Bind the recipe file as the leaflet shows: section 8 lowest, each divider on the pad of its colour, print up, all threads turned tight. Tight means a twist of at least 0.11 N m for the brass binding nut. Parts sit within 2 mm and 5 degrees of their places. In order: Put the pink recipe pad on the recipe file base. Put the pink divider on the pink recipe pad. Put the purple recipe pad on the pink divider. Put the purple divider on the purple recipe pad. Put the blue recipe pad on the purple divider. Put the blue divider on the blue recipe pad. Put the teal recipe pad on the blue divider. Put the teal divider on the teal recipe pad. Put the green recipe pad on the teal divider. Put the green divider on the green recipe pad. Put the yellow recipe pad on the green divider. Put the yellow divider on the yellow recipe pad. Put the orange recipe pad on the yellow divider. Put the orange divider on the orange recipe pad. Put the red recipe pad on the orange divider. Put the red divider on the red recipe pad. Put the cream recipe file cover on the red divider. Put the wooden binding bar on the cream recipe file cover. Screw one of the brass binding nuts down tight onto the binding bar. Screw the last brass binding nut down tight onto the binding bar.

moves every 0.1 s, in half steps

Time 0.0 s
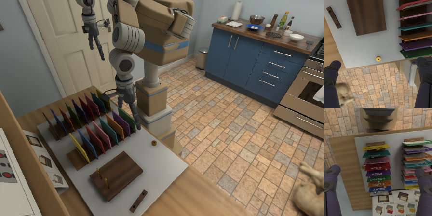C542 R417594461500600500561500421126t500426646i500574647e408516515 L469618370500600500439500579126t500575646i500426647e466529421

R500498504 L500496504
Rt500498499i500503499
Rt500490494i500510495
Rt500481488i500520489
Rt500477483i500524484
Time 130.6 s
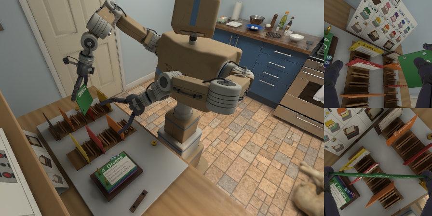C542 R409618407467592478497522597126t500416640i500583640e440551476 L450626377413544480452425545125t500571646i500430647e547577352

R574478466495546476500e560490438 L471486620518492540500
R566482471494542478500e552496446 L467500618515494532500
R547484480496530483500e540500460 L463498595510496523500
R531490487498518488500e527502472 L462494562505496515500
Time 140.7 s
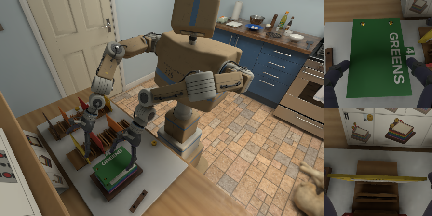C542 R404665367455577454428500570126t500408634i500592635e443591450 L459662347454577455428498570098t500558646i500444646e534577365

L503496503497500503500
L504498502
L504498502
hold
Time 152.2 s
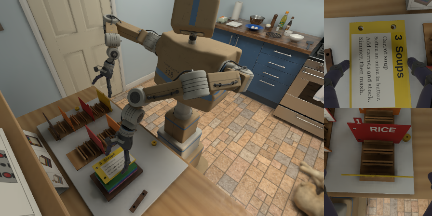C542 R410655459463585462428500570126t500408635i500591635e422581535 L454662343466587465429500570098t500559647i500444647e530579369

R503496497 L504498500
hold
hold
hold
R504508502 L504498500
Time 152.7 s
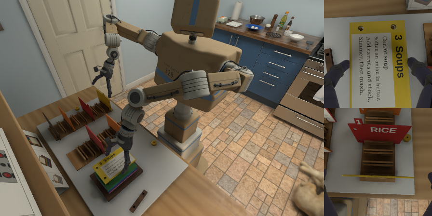C542 R410655459463585462428501570126t500408635i500591635e422580534 L455662343466587465429500570098t500559647i500444647e530579369

R504522502 L503500499
R502534501e493528497 L503506499501500498500
R502540501e493532497 L504510500
R502536501e494528498 L504512500e496520498
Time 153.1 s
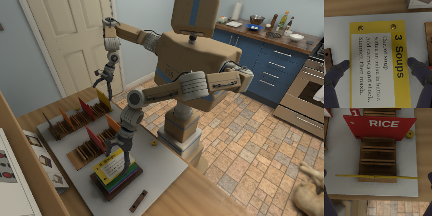C542 R410662459464585462429500570126t500408635i500591635e421585534 L454664343467588465429501570098t500559647i500444647e529581370

R504526500e496522498 L504510500e498522495
R504512500
R504502500
L506498502
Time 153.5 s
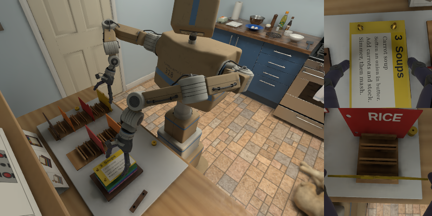C542 R410666459463585462428500570126t500408635i500591635e420588534 L454665343467588465429501570098t500559647i500444647e529583368

hold
hold
Rt500507505i500494504 L503508499
R504496500t500502501i500498501 L504520500499500502500
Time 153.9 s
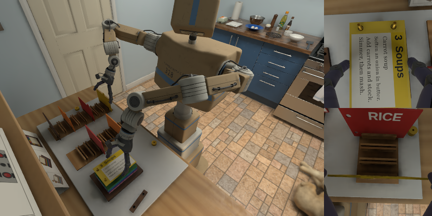C542 R410666459463585462428501570126t500409636i500590636e420588534 L455666343467588465429501570098t500559647i500444647e529584368

Rt500505503i500494504 L504526502
Rt500505503i500492506 L504520502
Rt500504503i500492506 L504512502
Rt500498499i500501499
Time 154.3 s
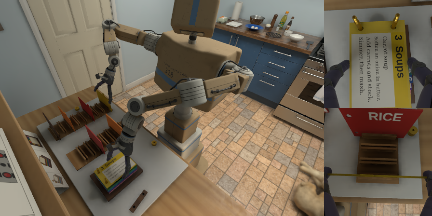C542 R410666459463585462428500570126t500414639i500585640e420588534 L454671343466587465429500570098t500559647i500444647e528587368

Rt500501500i500497501
Rt500505502i500492503
Rt500507504i500490505
hold
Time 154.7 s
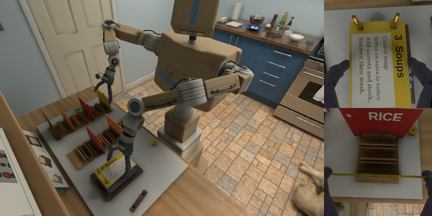C542 R410666459463585462428501570126t500415639i500583640e420588534 L454671343466587465429500570098t500559647i500444647e529587368

hold
Rt500507503i500491504
R504496500 Lt500496500i500506500
R504484502i500490504 Lt500499500i500502500
R502468501 L504496500t500501500i500499500
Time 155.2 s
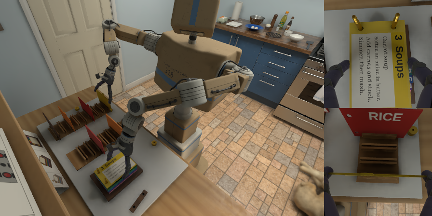C542 R410665459463585462429501570126t500416640i500583641e420587534 L454671343466587465429500570099t500559646i500444647e529587368

R503456499 Lt500503500i500497500
R504448500 L504492500t500505500i500495500
R504432500 L504474502t500509500i500487500
R503416499 L505450504501500503500t500508500
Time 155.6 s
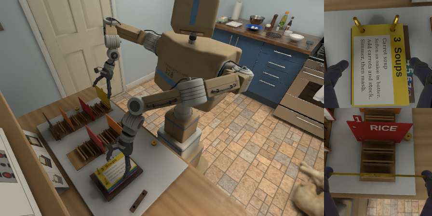C542 R410654459463585461428501570126t500416640i500583641e421583535 L454669343466587465429500570112t500565646i500437647e529585368

R503400499e514450503 L504420510505498509500t500507500
R505390493e520432499 L502400520510496519500t500503500
R509392478500510496500e523412475 L500404537514494534500
R514406456497522490500e521406444 L497420549521492545500
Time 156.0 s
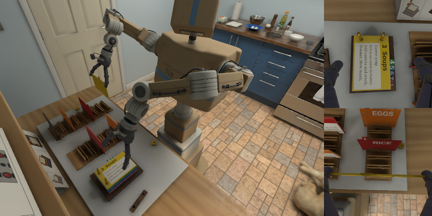C542 R411633457463585462430502572126t500416640i500583641e426570534 L454651348454583469428486568126t500572646i500429647e537574362

R520432428495536485500e516410407 L496434552523492548500
R524456408495546481500e522412382 L495440554525492551500
R525472400494550478500e527430371 L494442556524492553500
R525474400492552477500e529454376 L494444558524492553500
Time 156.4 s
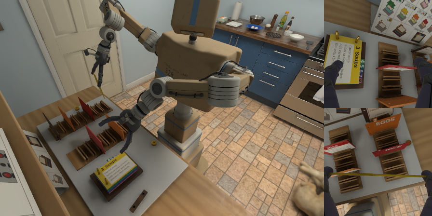C542 R415623440465589471457512589126t500416640i500583641e431551512 L451637359428566478436449558126t500572646i500429647e549573352

R527474403491550479500 L491448563525492551500
R527476403491550479500e541476383 L490450573525492551500
R527476403491550479500e550482387 L484460588523492550500
R524474404491550479500e551496391 L476472602520492547500
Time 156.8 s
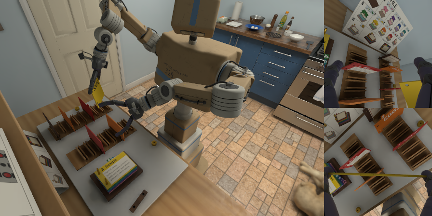C542 R420618419470593479495521598126t500416640i500583641e440546488 L448627374410539482457421544126t500572646i500429647e550579350

R522476410491548479500 L470484617519492542500
R520478420492542484500 L465494618515494536500
R515484441494530489500e548510429 L462496594509496525500
R512488464494518493500e536506454 L461490560505498515500
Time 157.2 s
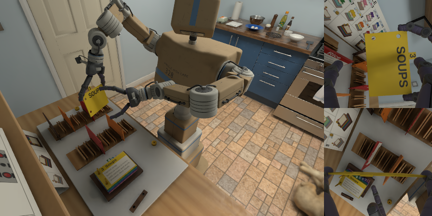C542 R425615402477596483528523593126t500416640i500583641e451547468 L440624396404517480477408532126t500572646i500429647e536587359

R507490483497510497500 L461488532
L466494510501500503500
R502496501497500501500 L470498499
L476502497
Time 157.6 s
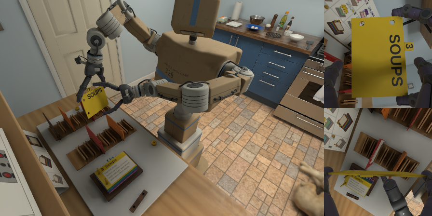C542 R425614399477596483532524592126t500416640i500583641e453548466 L432623399403515480480407531126t500572646i500429647e531588365

L488500497
hold
R504498502 L502496501
hold
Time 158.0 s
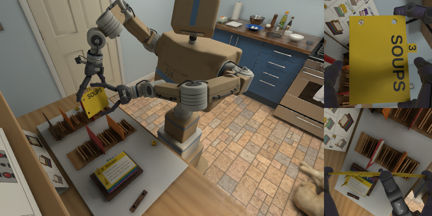C542 R425614399477596482532525591126t500416640i500583641e453548466 L430623399403514480480407531126t500572646i500429647e530588366

hold
hold
hold
R503498503
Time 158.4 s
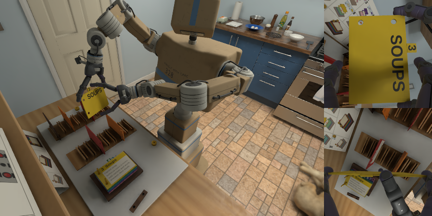C542 R425614399477596482532525591126t500416640i500583641e453548466 L430623399403515480480407531126t500572646i500429647e530588366

R502500505
hold
R503498503
hold
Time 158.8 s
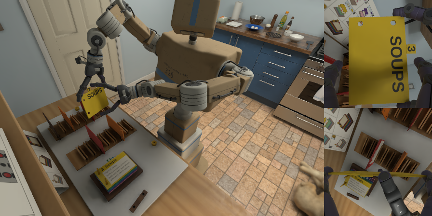C542 R425614400477596482532525591126t500416640i500583641e452548467 L430623399403515480480407531126t500572646i500429647e530588366

hold
L504498500498498499500t500488500i500512500
Rt500507504i500492504
L504498502t500490499i500511499
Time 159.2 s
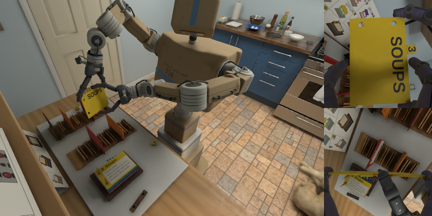C542 R425614400477596482532525591126t500416640i500583640e452548467 L430623399403515479479408532104t500561646i500440647e530588366

Lt500502500i500501500
Lt500499501i500506501
Rt500505503i500490505 Lt500496501i500507501
Li500508501
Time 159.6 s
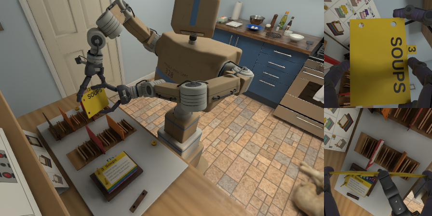C542 R425614400477596482532525591126t500416641i500584640e452548467 L430624399403515479479408532098t500559647i500444647e530588366

Lt500494500i500507500
Li500508500
Lt500494500
hold
Lt500495501i500507501
Lt500497500i500505500
Lt500498500i500504500
Rt500504502i500492504 Lt500497500i500505500
Rt500501500i500497501 Lt500495501i500508501
R503496503t500499499i500501499 Lt500494501i500509501
R503494503t500497498i500503498 Lt500492501i500511501
Rt500495497i500505497 Li500510501
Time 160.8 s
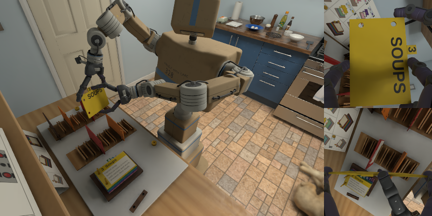C542 R425614400477596482532525592126t500414639i500586639e452547467 L430624399403515479479407532098t500559646i500445647e530588366

R501494503t500492494i500507494
R501492503t500495496i500505497
R499478508i500502498
R498462516 L505498498498500499500
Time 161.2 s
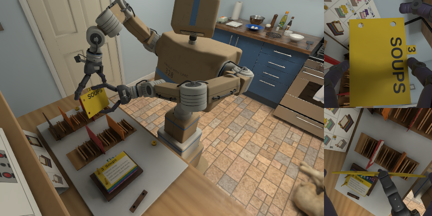C542 R424612401477596482532525591126t500408634i500592635e453547467 L430624399403515479479407532098t500559646i500444647e530588366

R497462524 L512504481496500494500
R497474529502498501500 L520512461493502486500
R508502523504488506500 L534526432487504473500e542486455
R524530510504476512500 L544534408484506465500
